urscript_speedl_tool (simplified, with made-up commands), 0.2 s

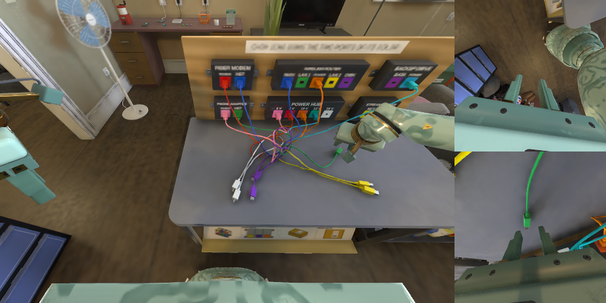R 416 424 370, 24 87 44, -88 0 48, 34. L -317 244 117, -12 98 -17, 81 0 -58, 34. Base. Head 0 51. Camera 476, 0 78 63, 100 0 0

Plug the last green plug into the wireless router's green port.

right: speedl(in_tool([0.001, -0.006, 0.003, 0.03, 0.00, 0.03]), a=5)
right: rq_move(176)
left: speedl(in_tool([0.000, 0.000, 0.000, 0.00, 0.00, 0.00]), a=5)
left: rq_move(176)
set_base([0.000, 0.000, 0.00])
set_head([0.00, 0.00])
